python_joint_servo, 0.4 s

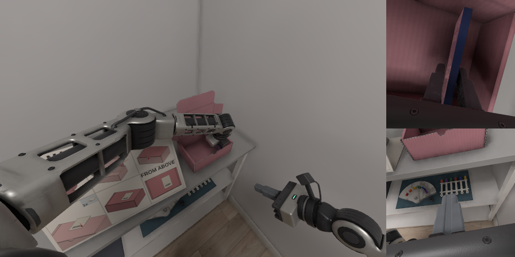R joints -22 58 -14 128 59 -29 -19, 352 -177 91, 55 61 -57, 74 -67 0, 0. L joints 73 -2 -98 55 58 -68 111, 568 -20 53, 37 6 -93, 66 -72 21, 20. Torso joints 464. Base. Head 10 42. Camera 122 15 543, 73 13 -67, 17 -98 0
right.servo_j([-0.375, 1.014, -0.240, 2.240, 1.024, -0.507, -0.328])
right.gripper.move(0.000)
left.servo_j([1.274, -0.033, -1.711, 0.952, 1.013, -1.182, 1.939])
left.gripper.move(0.020)
torso.move(0.464)
base.move(0.000, 0.000, 0.000)
head.move(0.176, 0.733)

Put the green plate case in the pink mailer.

right.servo_j([-0.375, 1.015, -0.239, 2.241, 1.023, -0.510, -0.325])
left.servo_j([1.282, 0.040, -1.683, 1.016, 1.088, -1.202, 1.884])
left.gripper.move(0.034)
head.move(0.173, 0.732)
